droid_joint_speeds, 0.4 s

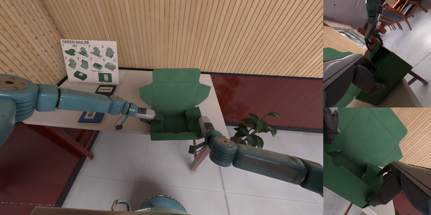R joints 44 47 -78 126 -13 -77 85, 462 -165 851, 37 0 -93, 93 -2 37, 45, tips 15 9 124, 15 93 125, 6 45 64. L joints 92 32 -126 85 5 20 56, 500 62 832, 20 -30 -93, -1 95 -31, 23, tips 15 -22 124, 15 -74 125, 6 -45 70. Torso joints 304. Base. Head 3 49. Camera 145 4 1357, 66 3 -75, 5 -100 0

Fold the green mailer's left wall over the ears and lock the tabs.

[0.00, 0.01, 0.00, 0.00, 0.00, 0.01, 0.00, 0.68, 0.000, 0.000, 0.000, 0.000, 0.000, 0.000, 0.000, 0.000, 0.000, -0.25, 0.08, 0.28, -0.13, 0.04, 0.25, -0.20, 0.91, 0.000, -0.006, -0.002, 0.000, 0.000, 0.000, 0.000, 0.000, 0.000, 0.000, 0.000, 0.000, 0.000, 0.00, 0.00]
